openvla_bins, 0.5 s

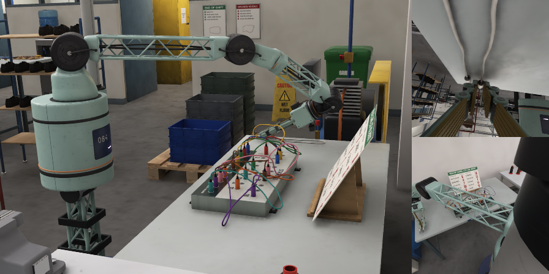R 272 -14 2295, -79 43 44, -36 26 -90, 13. Base. Camera 633, -4 -96 -26

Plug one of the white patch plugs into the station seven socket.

121 73 109 124 151 110 0 128 128 128
